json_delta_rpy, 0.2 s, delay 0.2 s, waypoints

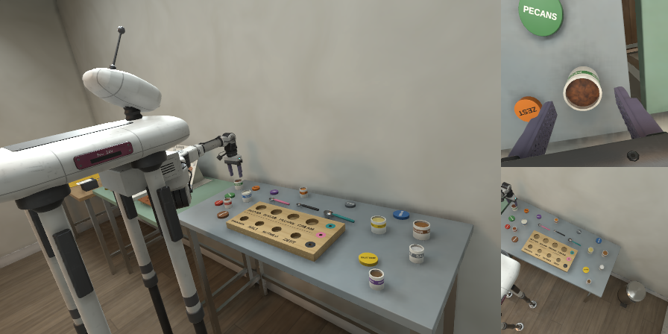R 821 311 92, 0 -2 -100, 0 100 -2, 68. Base. Camera -244 -923 649, 66 68 -31, 67 -72 -16

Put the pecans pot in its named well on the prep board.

{"arm": {"position": {"x": 7.1, "y": 1.2, "z": -10.0}, "rotation": {"roll": 1.1, "pitch": -0.1, "yaw": -0.1}}, "base": {"forward": -0.6, "left": 0.3, "turn_left": 0.0}}
